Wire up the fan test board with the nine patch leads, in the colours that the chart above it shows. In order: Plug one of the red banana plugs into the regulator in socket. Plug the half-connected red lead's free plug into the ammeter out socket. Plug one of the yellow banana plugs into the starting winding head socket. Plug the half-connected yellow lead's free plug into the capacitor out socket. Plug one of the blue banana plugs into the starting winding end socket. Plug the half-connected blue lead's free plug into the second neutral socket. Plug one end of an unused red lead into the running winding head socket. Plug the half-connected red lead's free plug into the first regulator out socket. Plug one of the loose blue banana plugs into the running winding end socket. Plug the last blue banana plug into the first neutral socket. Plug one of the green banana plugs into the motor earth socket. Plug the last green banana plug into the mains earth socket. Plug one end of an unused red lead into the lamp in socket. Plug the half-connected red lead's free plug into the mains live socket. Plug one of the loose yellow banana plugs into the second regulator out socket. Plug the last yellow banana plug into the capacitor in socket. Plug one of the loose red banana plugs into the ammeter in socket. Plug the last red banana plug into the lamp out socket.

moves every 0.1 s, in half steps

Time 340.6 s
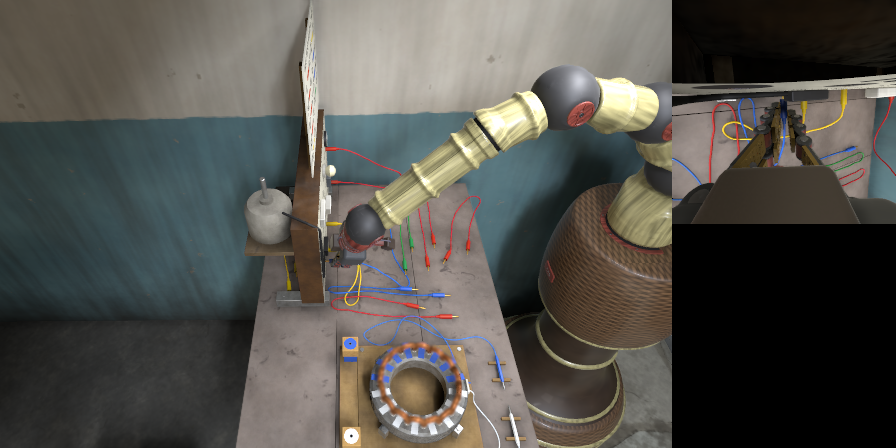C547 R494727429481589541502459591009e594607419

R482494503502500504500
R479492502500500504500
R479490502500500506500
R477490503
R479490502
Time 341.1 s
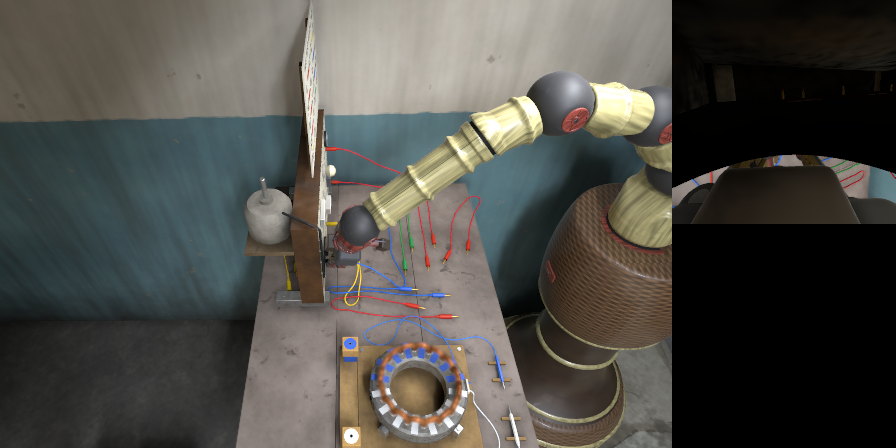C547 R491727429481589542503458591009e592610419

R481490501499498507500
hold
hold
R492492501500498504513
R501496502501500502500
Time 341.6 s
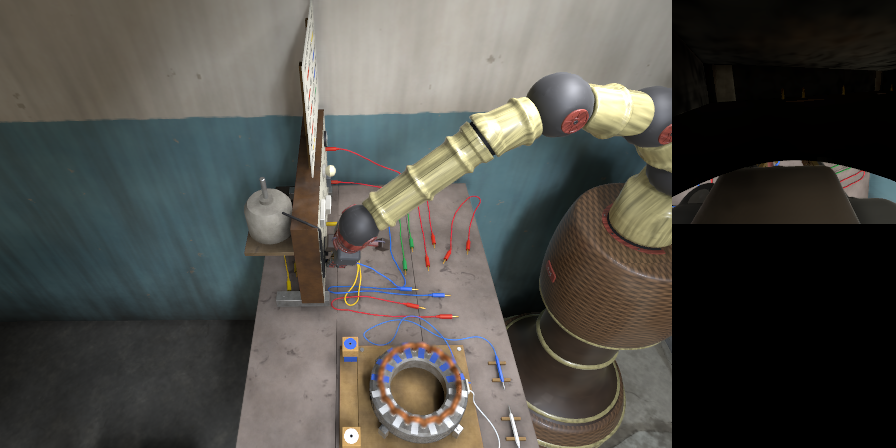C547 R491727429482589541503459591009e592610419

R503496501
hold
hold
R505496502500500500500
hold
